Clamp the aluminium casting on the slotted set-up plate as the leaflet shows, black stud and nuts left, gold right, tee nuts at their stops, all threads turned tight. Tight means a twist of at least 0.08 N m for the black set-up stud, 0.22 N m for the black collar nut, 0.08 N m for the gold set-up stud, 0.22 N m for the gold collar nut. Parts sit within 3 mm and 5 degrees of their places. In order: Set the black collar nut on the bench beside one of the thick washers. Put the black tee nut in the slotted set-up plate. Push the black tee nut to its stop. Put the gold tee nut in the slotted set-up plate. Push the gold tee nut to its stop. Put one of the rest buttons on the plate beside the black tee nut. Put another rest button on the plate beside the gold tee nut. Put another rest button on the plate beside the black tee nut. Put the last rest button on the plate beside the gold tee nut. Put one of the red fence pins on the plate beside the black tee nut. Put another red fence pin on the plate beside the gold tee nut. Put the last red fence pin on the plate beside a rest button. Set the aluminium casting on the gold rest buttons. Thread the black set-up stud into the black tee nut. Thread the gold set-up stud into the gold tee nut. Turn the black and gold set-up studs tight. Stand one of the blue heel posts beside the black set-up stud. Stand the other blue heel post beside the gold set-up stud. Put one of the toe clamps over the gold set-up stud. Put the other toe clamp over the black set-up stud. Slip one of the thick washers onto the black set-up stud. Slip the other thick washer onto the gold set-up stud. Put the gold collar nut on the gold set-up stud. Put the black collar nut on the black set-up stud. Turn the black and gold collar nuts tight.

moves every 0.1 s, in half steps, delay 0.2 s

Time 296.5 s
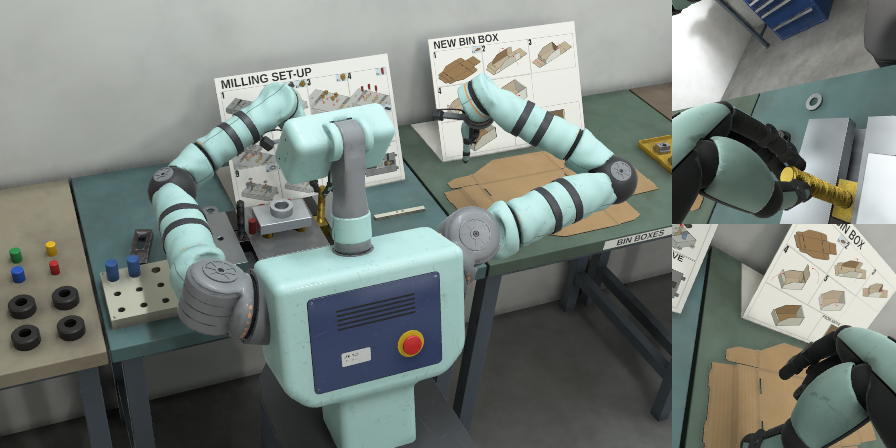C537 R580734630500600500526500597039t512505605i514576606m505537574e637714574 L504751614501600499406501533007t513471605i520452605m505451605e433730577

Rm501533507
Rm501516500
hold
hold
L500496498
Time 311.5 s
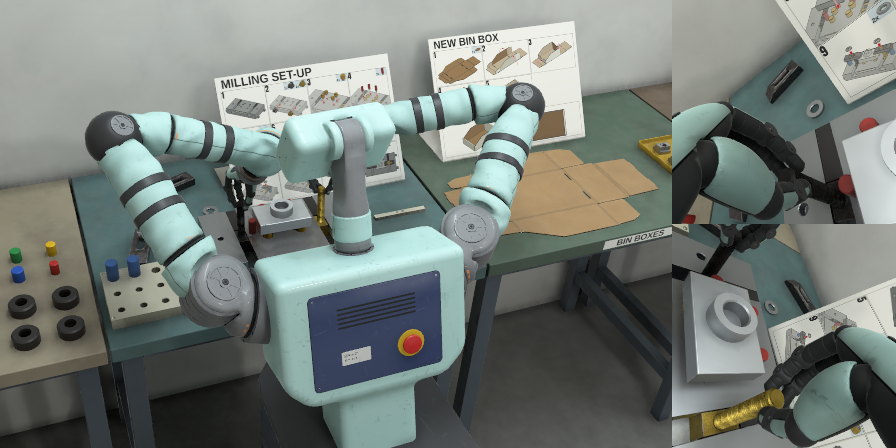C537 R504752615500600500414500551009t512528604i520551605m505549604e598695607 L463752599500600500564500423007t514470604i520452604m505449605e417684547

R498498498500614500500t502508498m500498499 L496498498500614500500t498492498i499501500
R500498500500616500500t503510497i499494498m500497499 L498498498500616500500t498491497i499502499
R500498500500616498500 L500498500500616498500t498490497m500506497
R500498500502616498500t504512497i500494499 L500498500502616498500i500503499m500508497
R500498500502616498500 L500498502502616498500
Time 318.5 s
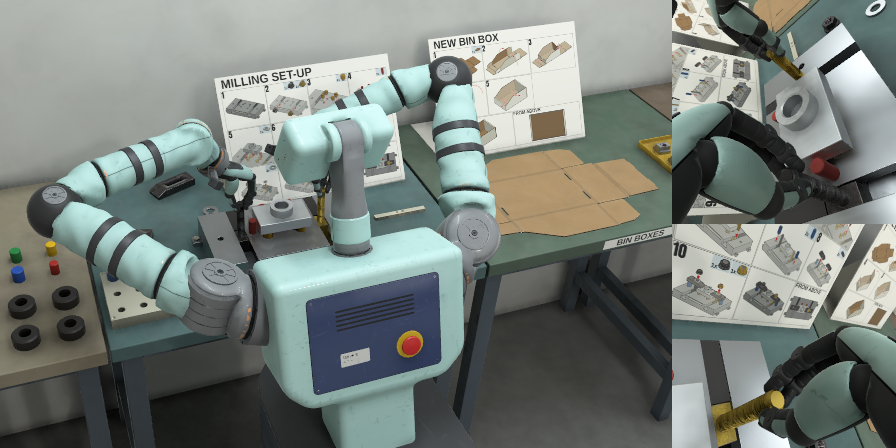C537 R504752615499600500559500581008t511528604i520550605m506548604e561681604 L463752599499600500417499444006t515471604i519453605m505450605e393712534

Rt500499500i500499500m500499500 L506498502500520498500t500499500i500501500m500500501
R504498502500490500500t500499500i500501500m500501500 L504498502500492500500t500501500i500499500m500499500
R502498500500464500500t500498500i500502500m500502500 L504498502500464500500t500501500i500498500m500498500e497482484
R502498500500436500500t501499500i500503500m500503500 L504498502498434500500t499501500i500497500m500497500
R502498500500408500500t501498500i500503500m500503500 L502496500498408500500t499501499i500497500m500496500
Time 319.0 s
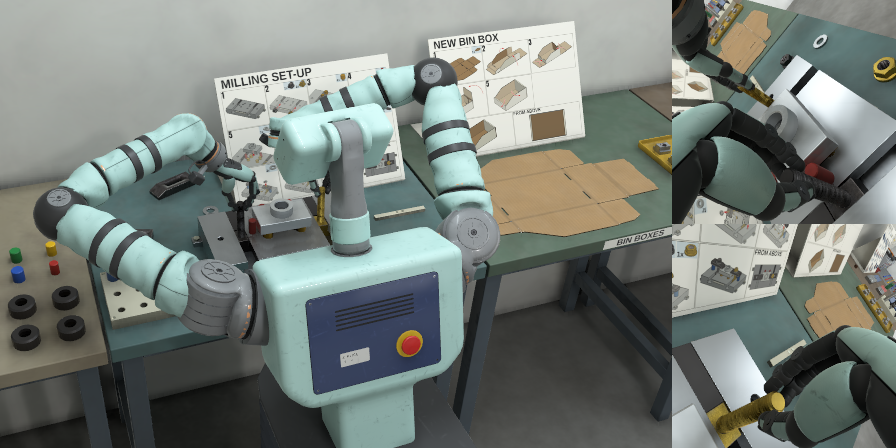C537 R504752615500600500575500566011t510526604i520550605m506549604e554682603 L463752599500600500407500464010t515473604i520452605m505450605e394717538

R504498498498392500500 L504496498500392500500t499501499i499497500
R504496498498386500500t501499500 L504496498502388500500t500501499
R502496500500386502500 L504496500500386500500t500501500i500499500
R502498500500386502500 L504496500500384500500i500498500
R502498498500386500500t502505500i500497500m500498501 L502496500500384500500t498497501i501503501m501504501
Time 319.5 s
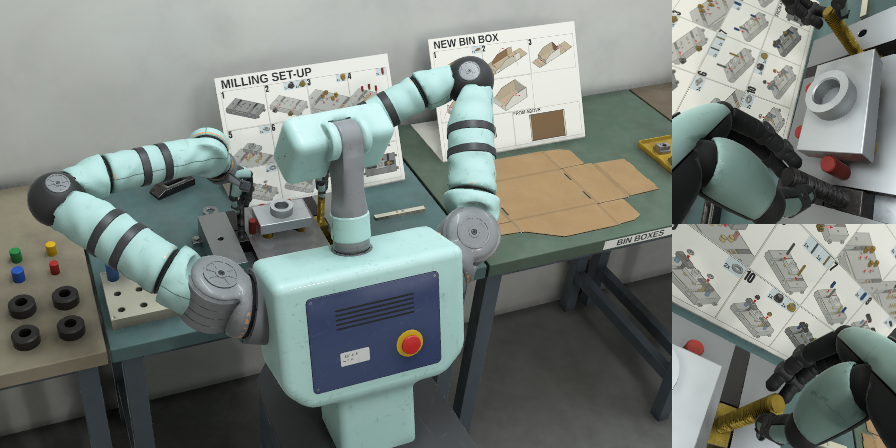C537 R504753615501600500493500600017t511523604i520553605m506552604e571681605 L463753599500600499472499404016t515475603i519448605m505445605e395705533

R502498498498386500500 L500496500500386502500e592418558
R502496500498400502500i500496500m500497501 L500494500500398504500i501504500m500504500
R502494500500422504500t500499500i500496500m500497500 L500494498500420504500t500499500
R500496500500450502500t500503499i500499500m500499500 L500496498500450502500t500496499i500503499m500502499
Rt501509497i499497498m500498498 Lt501491497i499504498m500504498
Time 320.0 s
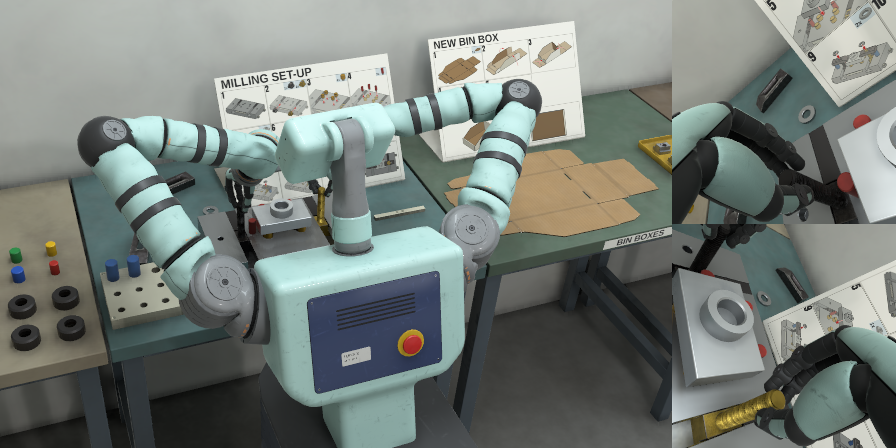C537 R504753615501600500412500548011t513527604i520551605m506550605e596693607 L463752600501600500566500425011t513474605i520451606m505449606e414686546

R498496498498510500500t501510497 L498496496500508500500t501487496i499506498m500506497
R498496498500536500500t500506499 L498496496500534500500
R498498496500564500500t501506499i500495499 L500498496500564500500t500493498i500502500
R498498496500592500500t501507498m499498500e444460498 L500498496500592500500
R498496498500608500500t502509498i499494499 L498498498500610500500t499492498
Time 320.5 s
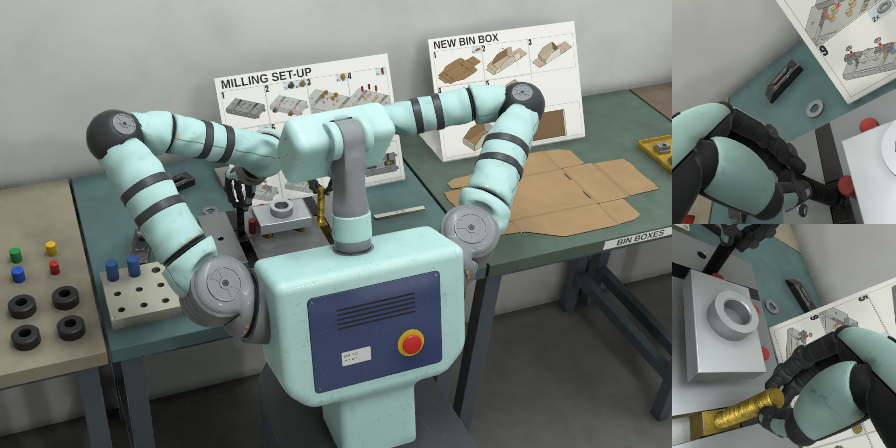C537 R504753615500600500414500551009t512529604i520551605m506548603e598694607 L463752600500600500564500423006t514471604i520454604m505449605e418683547

R498496498500614500500t503510497m500497499 L496498498500616500500t499491497i499503499m499507498
R498498500502616500500t504511497i498493498 L498498500502616498500t499489496m499507497
R500498500502616498500t505512496i499494498m500498499 L500498500502616498500t499490496
R500498500500616498500 L498498500502614498500t499489496i499504498m500507497
R500498500500616498500 L500498502500614498500t498489496
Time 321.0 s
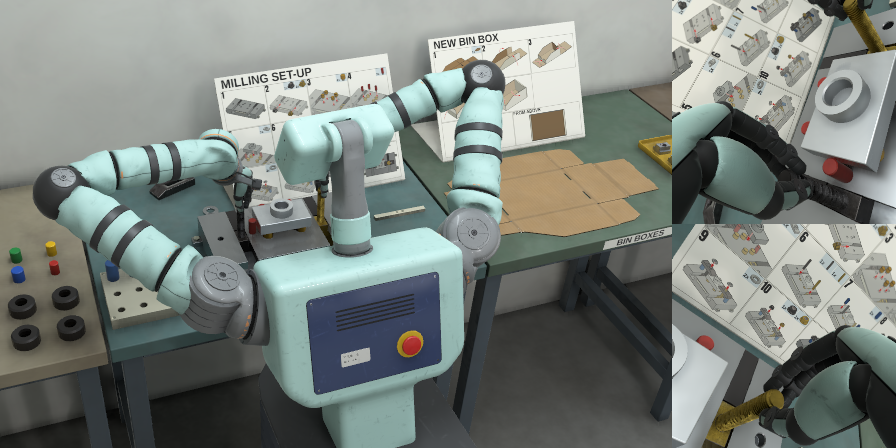C537 R504753615499600500498500600007t510528604i520549605m505547603e577683606 L463753599500600499467499406005t514470604i519455604m504450605e396703535

R502498502500604498500 L502498502500602498500
R502498502500580500500 L502496504500580498500
R502498500500550500500t503506498i499497499m500499500 L504496502500552498500t498495499i500502500m500503499
Rt501500500i500501500m500499500 Lt499500500i500501500m499500500
R502498500500504500500t500499500m500501500 Lt499501500i500499500m500499500
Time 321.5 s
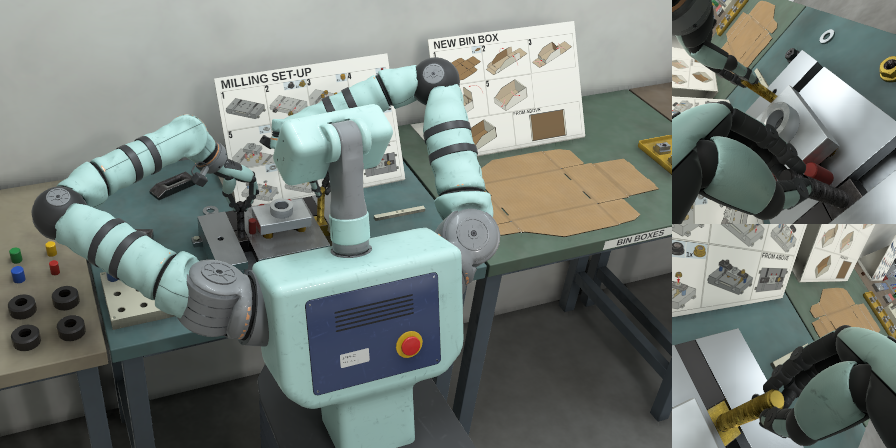C537 R504753615500600500577500564007t510529604i520549605m505547604e555682603 L463753599500600500406500466005t516470604i520455604m505451605e394715538

Rt501499500i500502500m500502500 L502498500t499501500i500498500m500498500
Rt501498500i500502500m500503500 L502498500t499501500i500497500m500497500
Rt501497500i500503500m500503500 Lt499502500i500497500m500496500
Rt501497500i500503500m500503500 Lt499503499i500497499
Rt501497500 Li500498500
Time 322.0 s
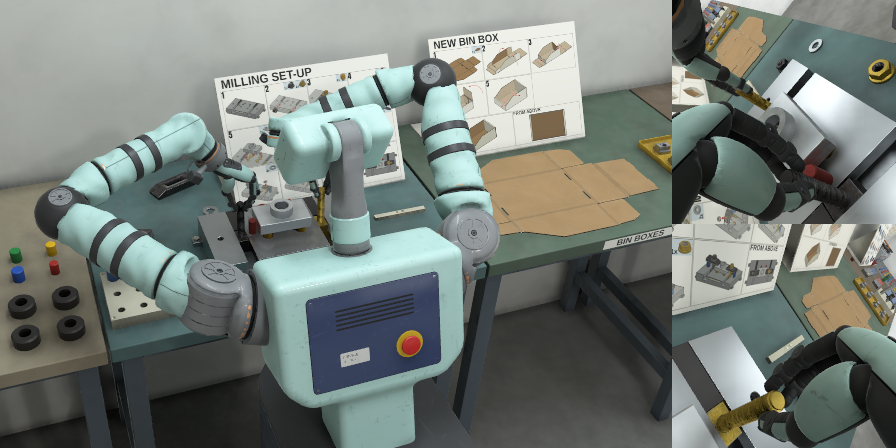C537 R504753615500600500580500560013t510525604i520552605m505549604e554682603 L463753599500600500404500471010t516473604i520452605m504448605e394717539

Rt501499500i500502500m500503500
R502496498500496500500t501500500m500503501 L504496498500496500500t499500500i500497500
R502498498500476500500t502500500m500503501 L502498498500476500500i500496500m501499500
R502498500500452500500 L502498500500450500500t498500501i500496501
R502496498500422500500 L502496498500420502500
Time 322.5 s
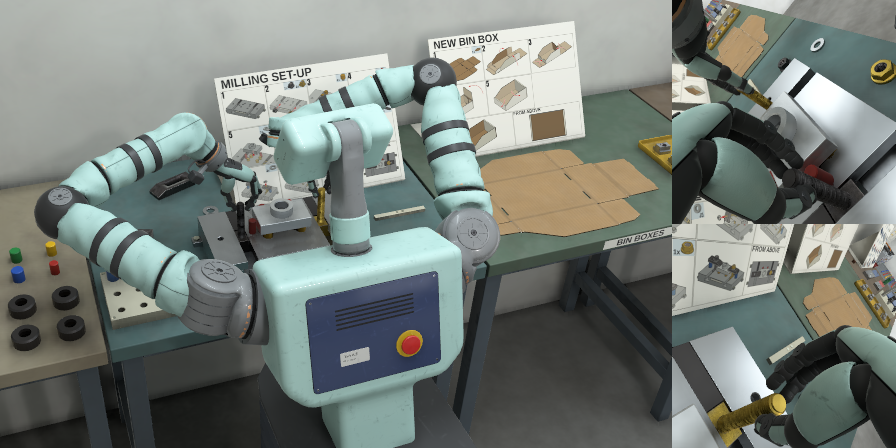C537 R504753615500600500578500563019t511523604i520555605m505553604e554682603 L463753599501600499405500468016t515476604i520448604m504446605e394717539

R504496498500398500500m500501500 L504496498500398502500t499501500e505448474
R504496498500388502500 L506496498500390500500t499501500
R504496500500386502500 L504496500500386500500
R502500500500386500500 L502498502500386500500i500499500
R500500500500388500500t500502500i500498500m500498500 L502496502502386500500t500498500i500503500m500502500
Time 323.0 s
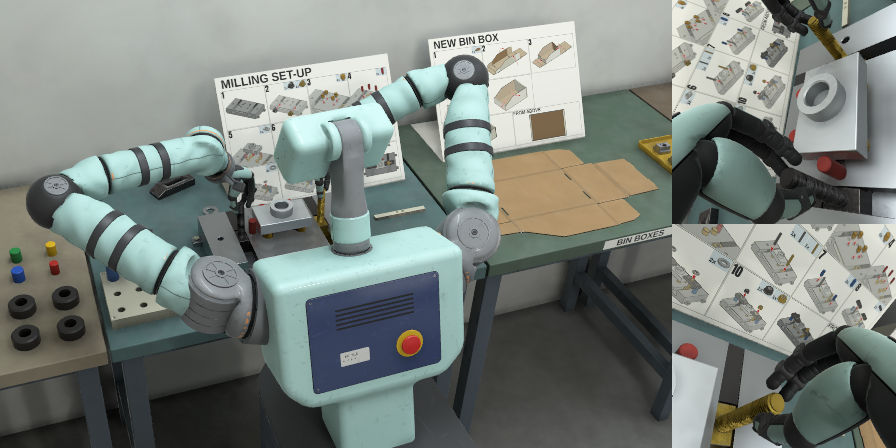C537 R504752615500600500503500600020t512523604i520555605m505555605e569680604 L463753599500600499462499408019t513477604i520445605m505445605e394706532

R502498500498388500500t500504500i500496500m500496500 L502496500500384502500t500496500i500505500m500504500
R502496500498390502500i500496500 L502496498500388502500t500496500i500505500m500504500e600416556
R502496500500410504500t500504500i500496500m500496500 L500494498500410504500t500496500i500505500m500504500
R500496500500436502500t500499500i500496500m500496500 L500494498500434504500t500496500m500505500
R498496500498468500500t500499500i500499500m500501500 L498496496500464502500m500500499
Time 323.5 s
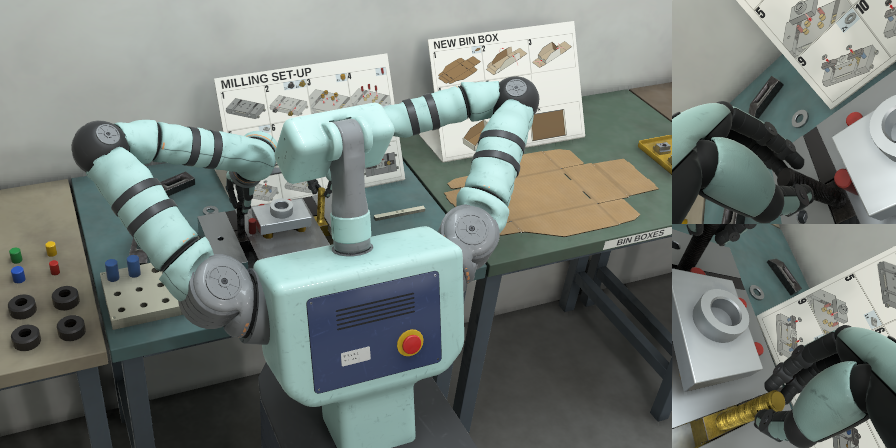C537 R504753615501600500415500553013t513526604i520551605m505552605e594692607 L463753599501600500561500421012t513473604i520449605m505448605e412687545

R498496498498496500500t500504499i499498499m500500499 L498498496500494500500t500497499i500502499m500502499
R498496496500524500500t501507498i499497498m500499499 L500498496500524500500t500492497i499504498m500505497
R500498496500548500500t501506499i499498499m500499500 L500498498500548500500
R500498496500578500500i500497499 L500498498500578500500
R498498498500602500500m500499500e430454499 L500498498500602500500t500493498m500506498
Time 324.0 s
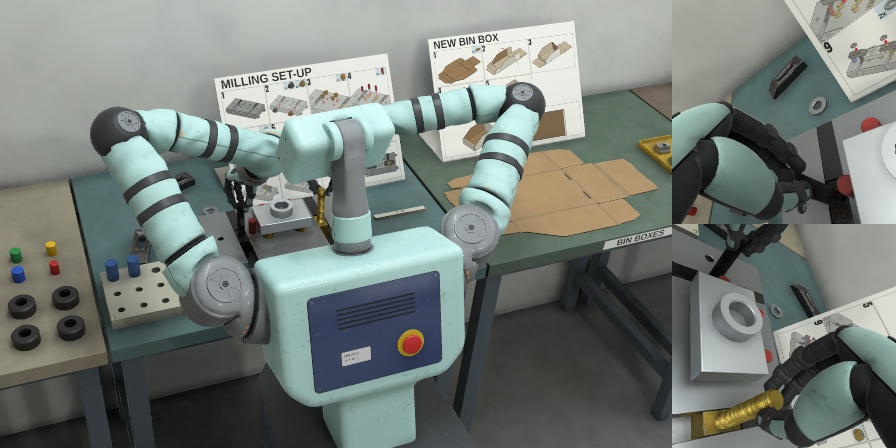C537 R504753615500600500411500546010t512527604i520551605m505550604e598694607 L463753599500600500568500427007t513471604i520453605m505449605e419682547

R498498500500612500500t501505499i499496499 L498498498500612500500t500491497
R500496500500616500500t502507498i499495499m500498499 L498498498500614498500t500490497i500503499m499507498
R500498500502616498500t502509497m500498499 L500498498500616498500t500488496i499504499
R502498500502616498500t503510497m500497499 L500498500502616498500
R502498500500616498500t503512496i499495498 L500498502502614498500t499489496i499503499m500507497
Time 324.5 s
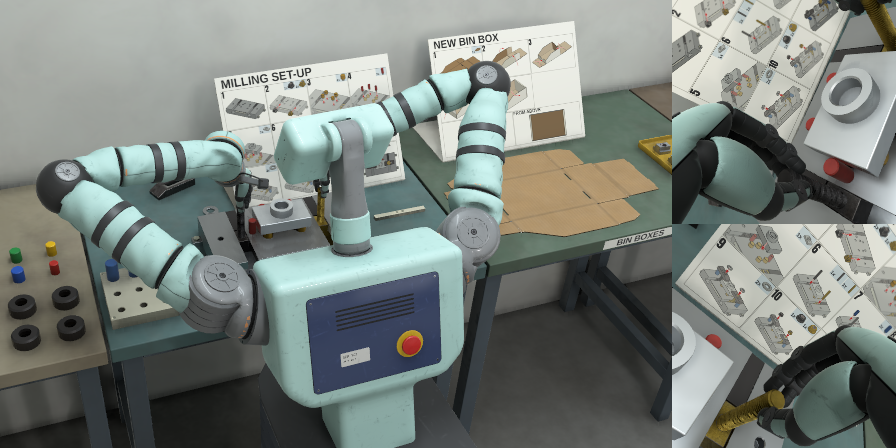C537 R504753615499600499488501599009t512528604i520550605m505549604e579684606 L463753599500600499478499403006t514471604i520454604m505450605e398701536

R502498500500612500500 L502498502500610498500
R502498500500590500500t504513496i499494498m500497499 L504498502500592498500
R504498500500564498500t503510497i499495498m500498499 L504498502500566498500t498492497i500502499m500505498
R504498500500534498500t501503500i500498500m500499500 L504496502500536498500t499497499i500501500m500501500
R504498500500508500500t500499500i500501500m500501500 L504498502500508500500t499500500i500499500m500499500
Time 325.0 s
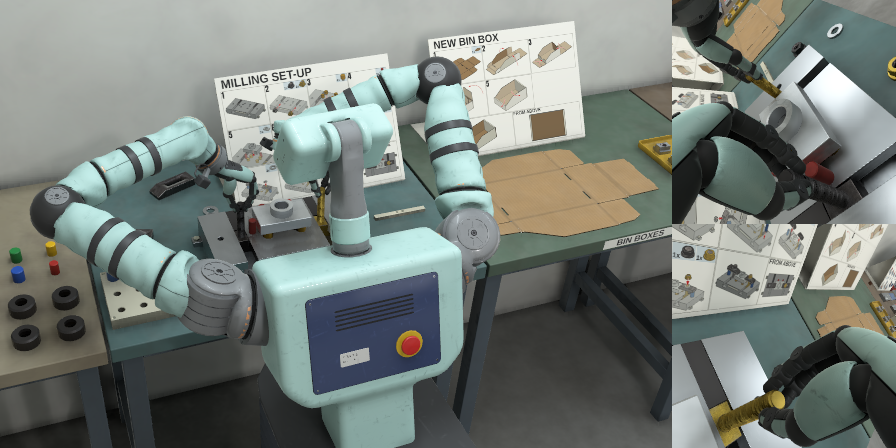C537 R504753615500600500574500567008t511528604i520549605m505548604e556681603 L463753599500600500407500462006t515471604i519455604m505450605e393714536

R504498500498476500500t500499500i500502500m500502500 L506498502500476500500t499501500i500498500m500498500
R502498500498450500500t501498500i500503500m500503500 L504496502498450500500t499501500i500498500m500497500
R502498500500422500500t501498500i500503500m500503500 L502496500498420500500t499501500i500497500m500497500
R502498500500398500500i500503500 L504498498500398500500t499502499i500497500m500496500
R502496498500388500500t500499499 L506496498500388500500i499497500
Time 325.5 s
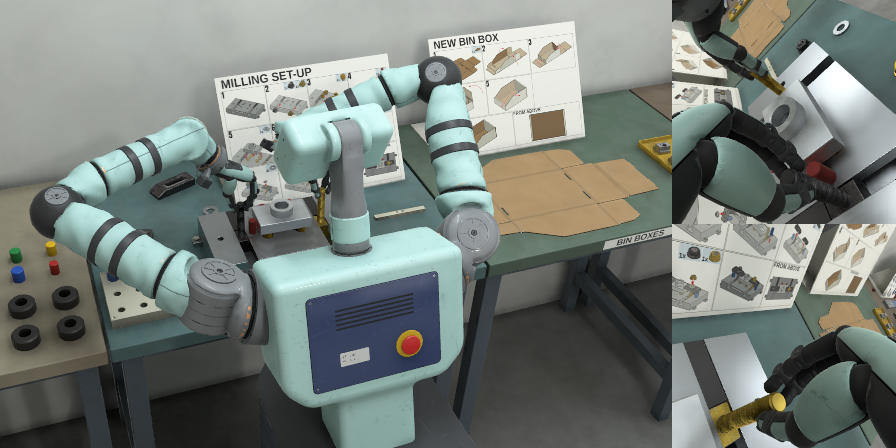C537 R504753615500600500562500579013t511525604i520551605m505550604e556681603 L463753599500600499415500447011t515474604i520452605m505448605e393714536

R504496498500386502500m500501500 L504496500500386500500
R504498498498386502500 L502496500500386500500t499500500i500496500
R502498500498386500500t502502500i500498500m500500501 L502496502500384500500t498499501i501501501m500503500e564426552
R500498500500386500500t502503501i500496500m500498501 L502496502500384502500t498497501i501503501m500505500
R502498498500390502500m500497501 L500494498500390504500
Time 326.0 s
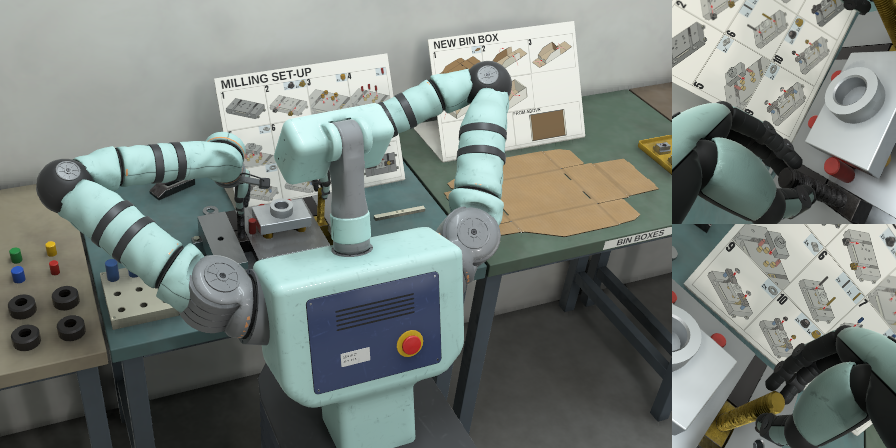C537 R504753615501600500461500592017t511524603i520554605m505552604e580684606 L463753599501600499504499400017t514476604i519447605m505445605e398701536

R502496500500410502500i500496500m500496500 L500496498500408504500t500496500i500504500m500505500
R500496500500436502500t500502500i500499500m500499500 L500496498500434502500t500495500m501500500
R498496500498466502500t501507498i499497499m500498499 L498496496500466502500t500497499i499502499m500502499
R498496498498494500500t501511496i499495498m500496498 L498496496500494502500t501493497i499504498m500505497
R500496496500524500500t500506498i499497499m500498499 L500498496500522500500t501490496i499505498m499507497
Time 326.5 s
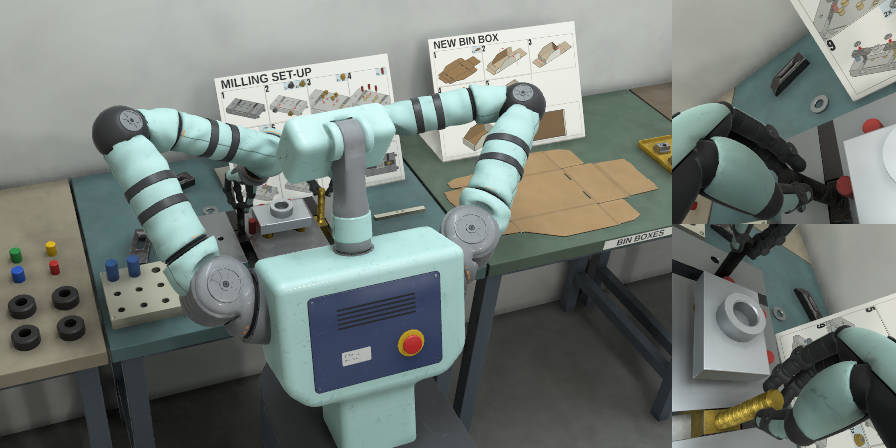C537 R504753615500600501406500535011t513526605i520550605m505549605e598695607 L463753599500600501576500434009t513472605i520452606m506448606e420682547

R500498496500550500500i499496499 L500498498500548500500t501492498i500503499m500505498
R498498498498578500500t501506499i499495499m500498500 L500496498500578500500t500493498i500503499m500506498
R498496498500602500500t501507498i499494498m500497499e428454499 L500498496500602500500
R498498498500612500500t502509498i499494498 L498498498500612498500t499492497
R500498500500616500500t502511497i499494498m500497498 L498498498500614498500t499490497m499507497
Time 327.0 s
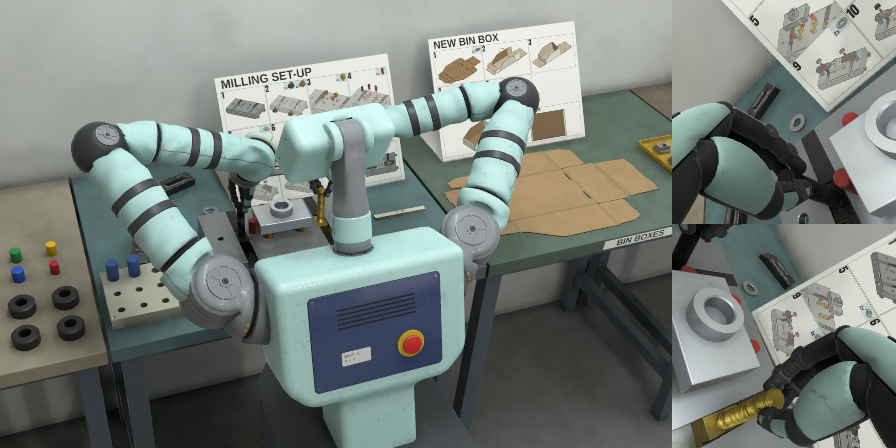C537 R504753615500600499430501572008t512528604i520550605m505547604e594692607 L464753599500600500541500409006t514471604i520455604m506449605e411688544

R502498500500616498500t503512496i498494498m500496498 L500498498500616500500t499489496i499503499
R502498498502616498500 L500498500500616500500
R502498498502616498500t504512496m500497499 L500498502500614498500m500508497
R502498500500612498500 L502498502500610496500t498490496
R502498500500590500500 L504498502500592496500
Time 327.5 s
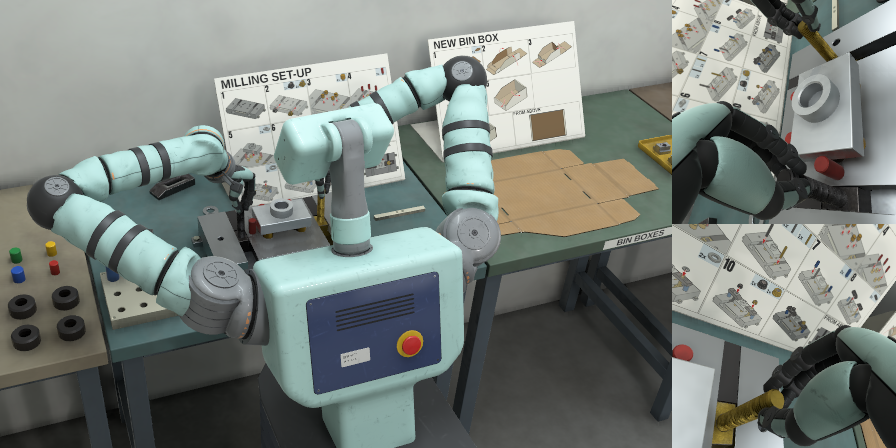C537 R504753615500600500531500595007t511528604i520549605m505547604e568681605 L463753599499600499439498421005t515470604i520455604m505450605e394707533

R502498500500564500500t503509498i500495499m500498499 L504496502500566498500t497492498m500505498
R502498500498534500500t501503499i500498499m500499499 L504496500500534498500t499497499i500501500m500501499
R502498498t500499500i500501500m500501500 Lt500499500i500499500m500499500
R502498498i499502500m500501500 Lt500501500i500498500m500498500
Rt501498500i499502500m500502500 Lt499501500i500497500m500498500
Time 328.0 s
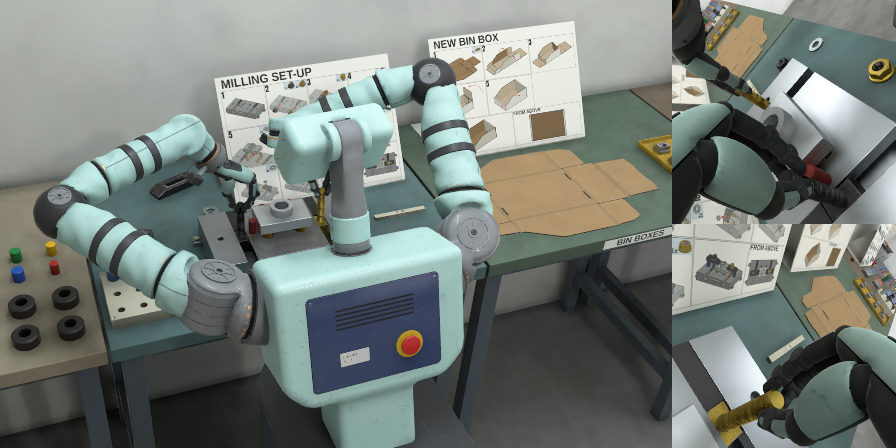C537 R504753615500600500580500560009t511527604i520549605m505547604e554682603 L463753599501600500404501471006t516471604i520455604m505450605e394716538

Rt501498500i500502500m500503500 Lt499502500i500497500m500497500
Rt501496500i500503500m500504500 Lt499503499i500496500m500496500
Lm500497500
Rt500499500i500502500m500504500
Rt501500500i500502500
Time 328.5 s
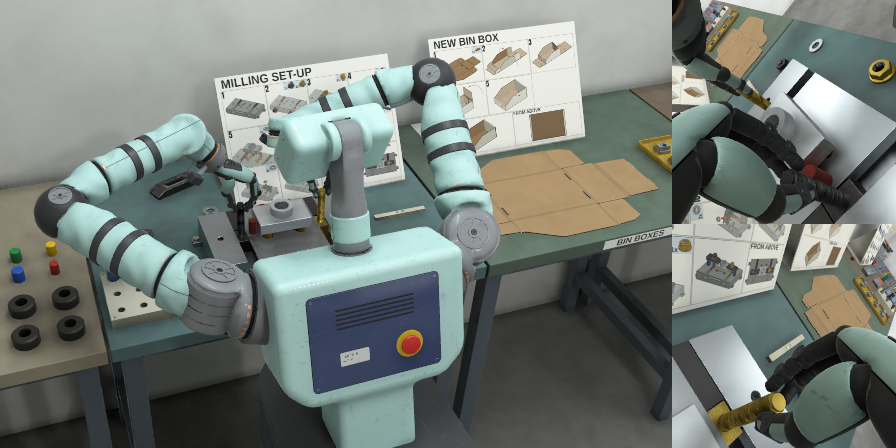C537 R504753615500600500580500560016t512524604i519553605m505551604e553682603 L463753599501600500404501471014t516475604i520451604m505446605e394716538

R502496498500488500500m500503501 L504498498500488502500
R502498500500464500500 L502498498500464502500
R502498500500434500500i501500500 L502496498500436500500
R502496500500408502500 L502496500500408500500t500499501i500498500
R504496498500392502500 L504496500500392500500t499500501i500496501
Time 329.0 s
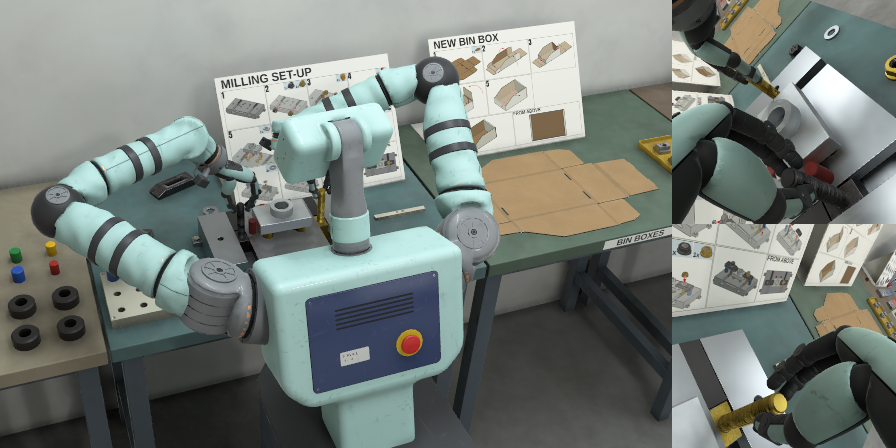C537 R504753615500600499567500574020t512523604i519555605m505555605e555681603 L463753599500600500412500453016t515476603i520449604m505445605e393714537

R504498500500388500500 L504496500500386500500t498501501
R502498500500388500500 L504496500500386500500
R500498500500386502500 L502496502500386500500t498501500i500498500e554434546
R502498500500386502500t500504500i500495500m500495500 L502496502500384502500t499496500i500505500m500504500
R504498500500388500500 L502494500500384502500i500505500
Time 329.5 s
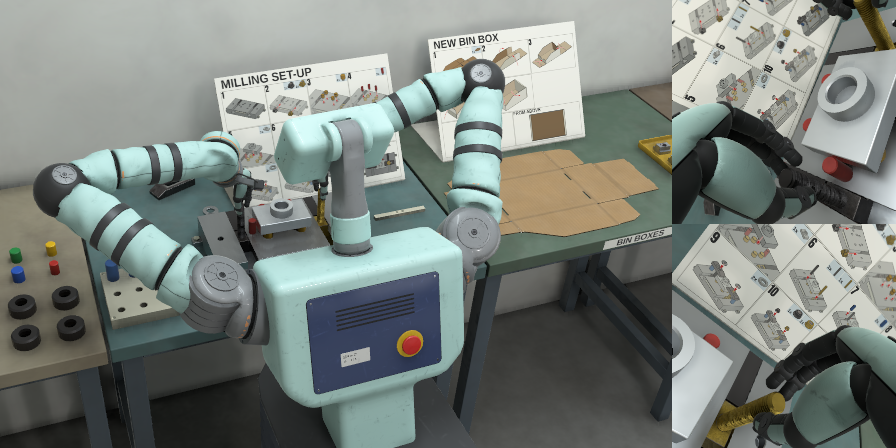C537 R504753615501600500471500596020t512523604i520555605m505555605e577683605 L463753599501600499493499400018t514476604i520446605m505445605e397702535

R502496500498400502500t500504500i500495500m500495500 L500494498500398502500t500496500i500505500m500504500
R500496500498422502500t500504500i500496500m500496500 L498496496500420504500t500496500i500504500m500504500
R498496500500452502500t500502500i500499500 L498498496500450504500t500498500m500499500
Rt500503499i499497499m500498499 Lt500496499i500502499m500502499
R498496498498510500500t501508497i498495498m500497498 L498498496500508500500t501491497i499503498m500504498
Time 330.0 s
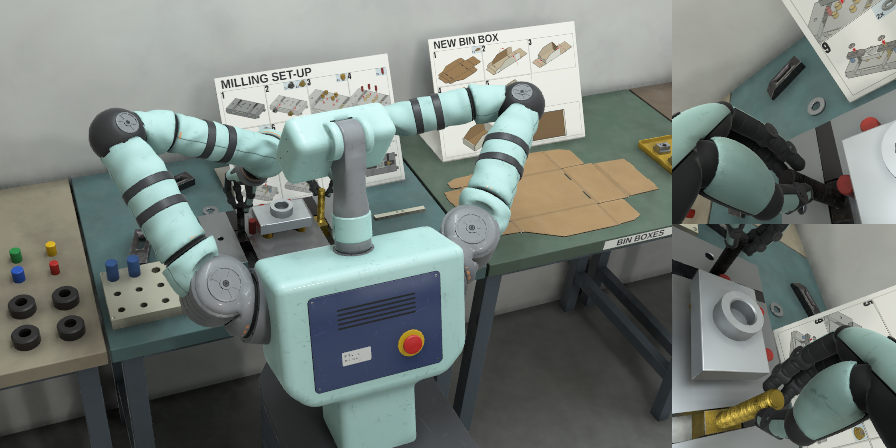C537 R504753615500600501407500538011t513527604i521551606m505549605e597694607 L463753599500600500574500432010t513473605i520451606m505449606e418683547

R498498498498536500500t501510497i498494498m500496498 L500496498500534500500t501490496i499504498m500506497
R498498498500564500500t501508498i499495498m500498499e470472497 L500498498498564500500t500493497i499502499m500505498
R500498496500592498500i499494498m500497499 L500498498500592498500t499493498i499503499m500505498
R498498498500608500500t502509497i499493498 L498498498500608498500
R498496500502614500500t502511497m499497499 L498498498500614500500t499491497m500505498
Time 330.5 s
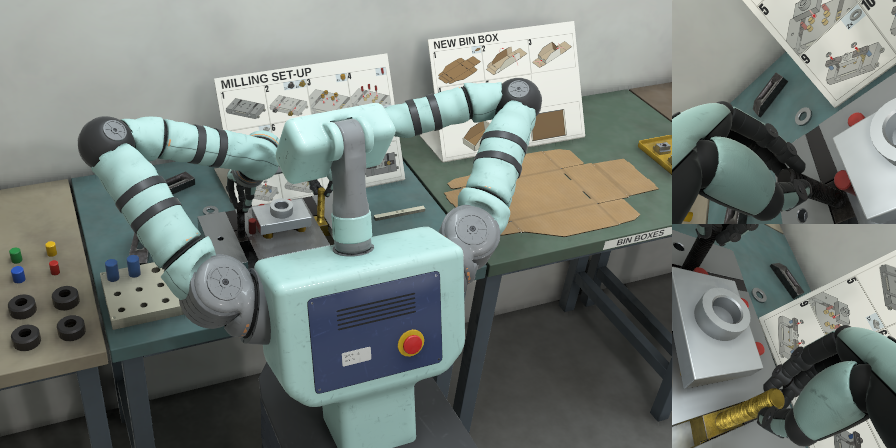C537 R504753615500600500423500564008t512528604i520550605m506547604e595692607 L464753599500600499550500413007t514471604i519453604m505449605e414686546

R500498500500616500500t503512496i499493498m499496498 L500498498502616500500t500490497m500506498
R502498498500618500500t504513496 L500498500502616498500t500488496i500504499m500507498
R502498500502616498500 L500498500500614498500
R502498500500616498500t505513496m500497499 L500498502500614498500t499488496i500503499
R502498500500604500500 L502498502500602498500
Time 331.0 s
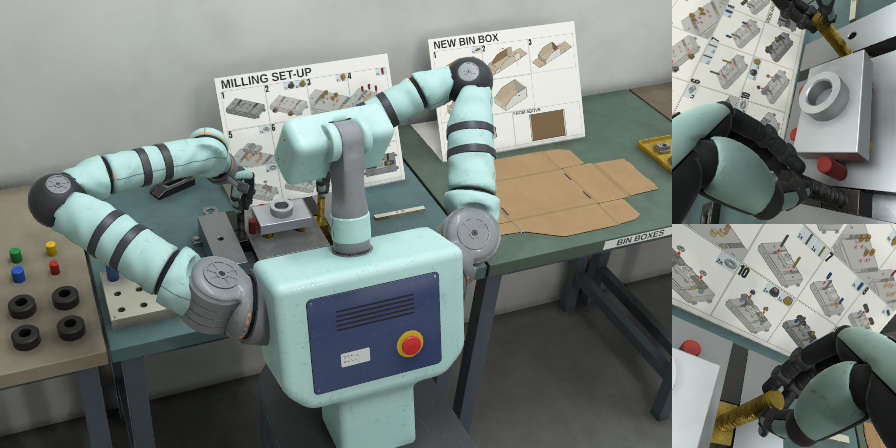C537 R504753615499600499520501598007t510528604i520549605m505546604e571682605 L463753599499600500447499415006t514471604i520454604m505450605e395706533

R502498500500580500500 L504498502500580496500
R502498500500550498500t503507498i499497499m500499499 L506498502498550498500t499494498i499501499m500503498e509518530
Rt500499500i500499500m500500499 L506498502498522500500t499500500i500501500m500499500
R502498502500492500500i500501500m500501500 L506496502500492500500t499501500i500499500
R502498502500464500500t500498500i500502500m500501500 L504496500500464500500t499501500i500498500m500498500
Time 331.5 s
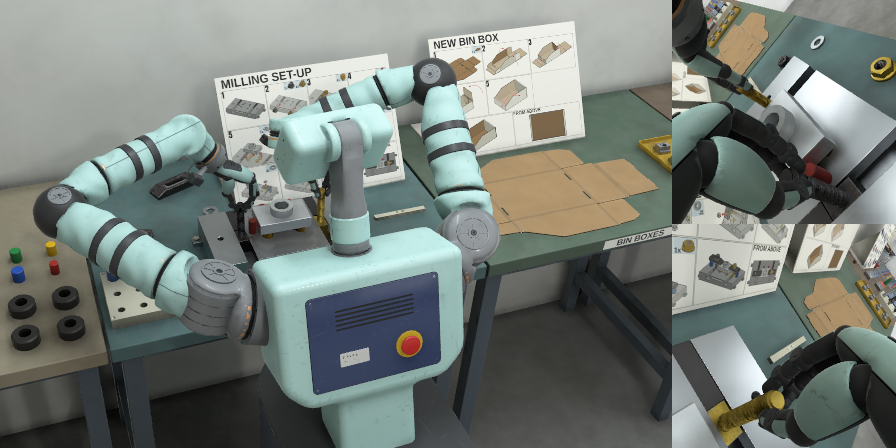C537 R504753615500600500580500560008t510527604i520549606m505547604e553682603 L463753599500600500404500471007t516472604i520454604m506450605e394715539

R500498500500434500500t501499500i500503500m500502500 L504498500498434500500t499501499i500497500m500497500
R500496500500408500500t501498500i500503500m500503500 L504498500498406500500t499502499i500497500m500496500
R502496498500392500500t501497500i500504500m500504500 L504496498500392500500t499503499i500497500m500496500
R504498498500388502500t501497500 L504496498500388500500t499502500
R504498498498388502500 L504496500500386500500i500497500
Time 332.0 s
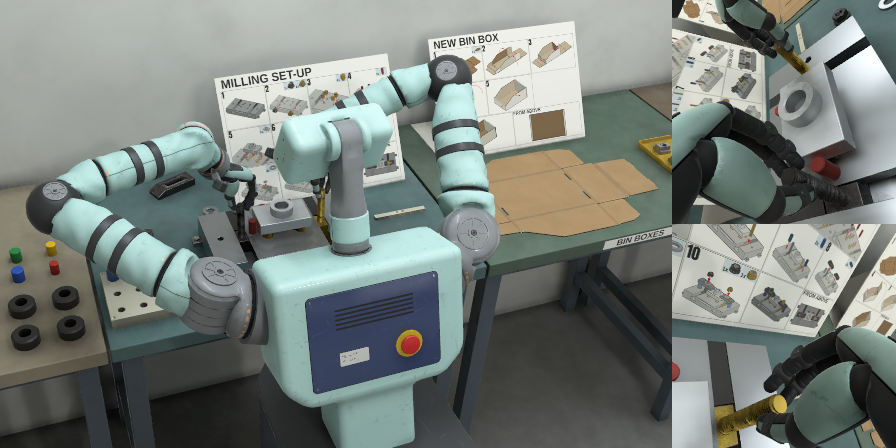C537 R503753616501600500535500594015t510524604i520552605m505550604e561680603 L463753599499600499435499424014t515475604i520450604m506446605e393710533

R502498500498386500500t501501500i500502500m500503501 L502496502502386500500t499500501i500496501
R502498500500386500500t502506500i500494500m501497501 L502496502502384500500t498496501i500502501m500504500e574426557
R502498498500386502500i500494500 L502496500500384502500i500503501
R502496498498400502500t501505500i499494500m500496500 L500494498500398502500t499495500i500505500m500504500
R502496500500424502500t501501500i499499500m500500499 L500494498500420502500t500495500i500504500m500505500
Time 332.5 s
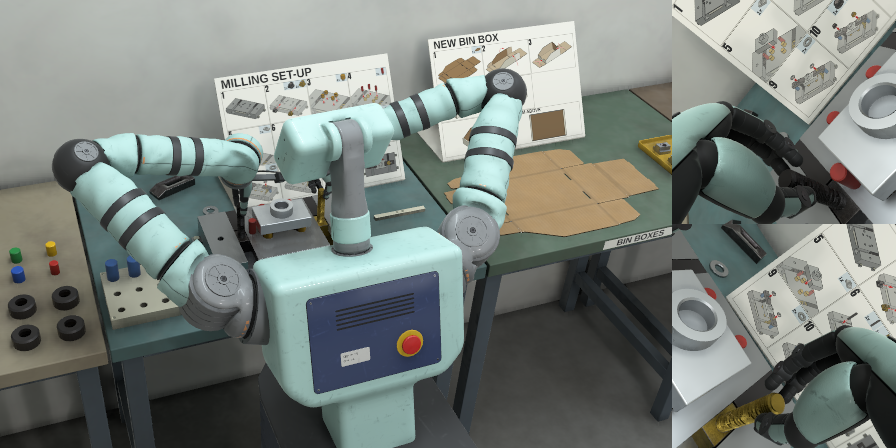C537 R503753615501600500434501575015t512525604i521552606m505552605e588688607 L463753599502600500536499407015t513475605i520448605m506446605e404694540

R498496500500452502500t501505499i499497499m500498499 L498496496498450502500t500498500i500501500m499500500
Rt501510496i499494497m500496498 L498498496498480502500t500494498i499502499m499503499
R498498498498510500500t501512496i499493497e496492498 L498498496500508502500t501489496i499504498m499505497
R500498498498536500500t500513496i499492497m499495498 L500498498500534502500t501487495i499505498m500506497
R500496498500564500500t500508498i499494498m500498499 L500498498500564500500t500493497i499503499m500505498
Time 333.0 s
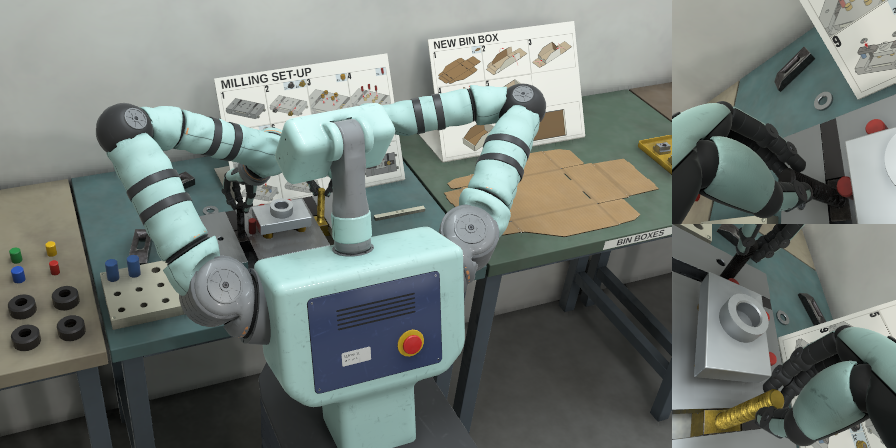C537 R504753615500600500406500535009t513528604i520550605m506548604e598695607 L463753599500600500576500435008t513471605i520452605m505448605e422681548

R498498498500592498500t501507498 L500498498500592498500t499492498i499503499m500506498
R498498498500608500500t502507498i498493498m500498499 L498498498500608498500t499491497i499503499m500507497
R498498498500614500500 L498498498500614500500t500489496i499504499
R500498500500616500500t503510497m500497499 L498498498500616500500t500488496m500507497
R502498500500616500500t504512497m500497499 L500498500502616498500t499488496
